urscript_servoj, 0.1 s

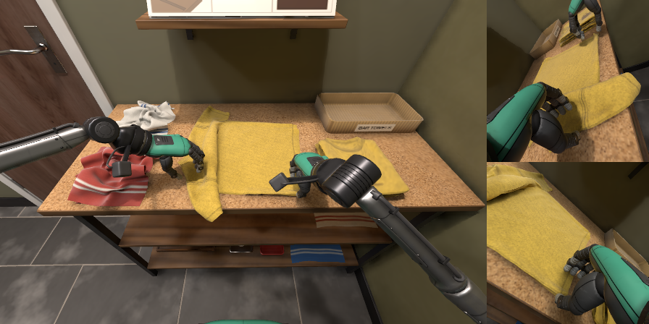R joints 21 36 -30 132 11 -85 41, 465 -139 836, 12 0 -99, 99 5 12, 41, tips 15 19 125, 21 75 125, 4 76 125, -12 76 121, -27 78 109. L joints 78 64 -83 105 102 -41 -35, 506 149 836, 6 -13 -99, -42 90 -14, 38, tips 15 -21 124, 21 -74 125, 4 -73 125, -13 -74 122, -27 -76 109. Torso joints 209. Base. Head 0 38. Camera 158 0 1256, 68 0 -74, 0 -100 0
servoj([0.3696, 0.6337, -0.5187, 2.3101, 0.1898, -1.4793, 0.7220]) # right
rq_move(146) # right
set_thumb([0.015, 0.019, 0.125]) # right
set_index([0.021, 0.075, 0.125]) # right
set_middle([0.004, 0.076, 0.125]) # right
set_ring([-0.012, 0.076, 0.121]) # right
set_little([-0.027, 0.078, 0.109]) # right
servoj([1.3669, 1.1102, -1.4411, 1.8410, 1.7823, -0.7179, -0.6131]) # left
rq_move(155) # left
set_thumb([0.015, -0.021, 0.124]) # left
set_index([0.021, -0.074, 0.125]) # left
set_middle([0.004, -0.073, 0.125]) # left
set_ring([-0.013, -0.074, 0.122]) # left
set_little([-0.027, -0.076, 0.109]) # left
set_torso([0.209])
set_base([0.000, 0.000, 0.0000])
set_head([-0.0003, 0.6614])

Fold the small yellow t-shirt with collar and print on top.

servoj([0.3512, 0.6366, -0.5259, 2.2960, 0.1734, -1.4486, 0.7268]) # right
rq_move(145) # right
servoj([1.3477, 1.1066, -1.4445, 1.8316, 1.7786, -0.7008, -0.6281]) # left
rq_move(154) # left
set_thumb([0.015, -0.020, 0.125]) # left
set_index([0.021, -0.073, 0.125]) # left
set_middle([0.004, -0.072, 0.125]) # left
set_little([-0.028, -0.077, 0.109]) # left
